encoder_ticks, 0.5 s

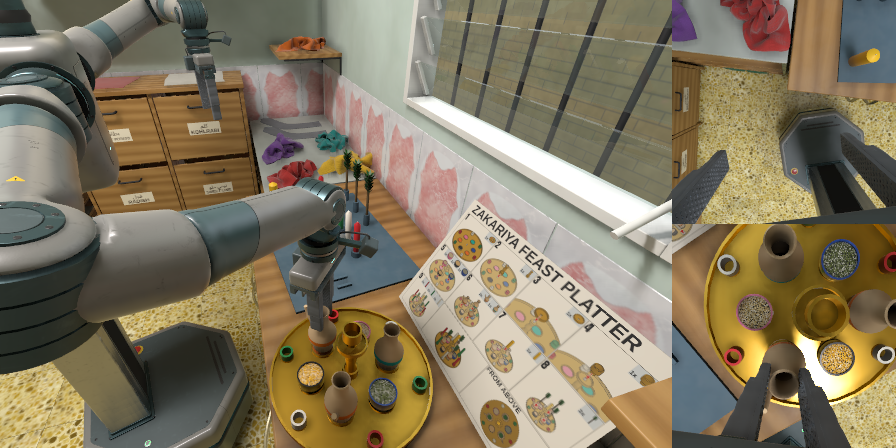R joints 91 91 -107 117 -98 75 -99, 400 -553 111, 0 0 -100, -81 -58 0, 31. L joints 114 47 -96 135 -71 87 -93, 415 195 325, 0 0 -100, 0 -100 0, 128. Torso joints 807. Base. Camera 204 -938 633, 42 70 -57, 86 -51 0
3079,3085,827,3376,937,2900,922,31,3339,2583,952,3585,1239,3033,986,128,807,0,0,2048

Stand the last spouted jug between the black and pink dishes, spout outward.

3062,3078,817,3370,927,2876,927,0,3339,2583,952,3585,1239,3033,987,128,807,0,0,2048
